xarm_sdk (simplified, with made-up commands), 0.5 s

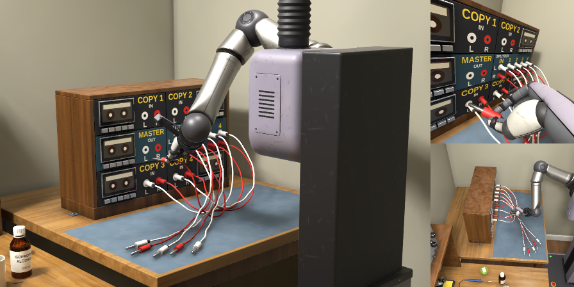R 499 -49 967, 65 17 -75, 41 -90 15, 2, tips 14 28 104, 13 48 105, 5 38 53, -9 36 47. Base. Camera -802 1023 1334, 71 -68 -19, -69 -72 0
arm.set_servo_cartesian([499.3, -49.2, 967.1, 168.3, -40.5, 32.1])
arm.set_gripper_position(20)
arm.move_thumb(13.8, 28.4, 104.2)
arm.move_index(13.3, 48.2, 105.2)
arm.move_middle(5.5, 37.5, 53.0)
arm.move_ring(-8.7, 35.9, 46.8)
base.move(0.0, 0.0, 0.0)

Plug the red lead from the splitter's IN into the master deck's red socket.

arm.set_servo_cartesian([560.6, -117.1, 978.3, 163.8, -41.6, 11.0])
arm.set_gripper_position(0)
arm.move_thumb(16.0, 40.8, 100.2)
arm.move_index(15.4, 36.8, 101.5)
arm.move_middle(5.5, 38.5, 52.0)
arm.move_ring(-8.7, 35.7, 47.0)
base.move(0.1, 0.0, 0.0)
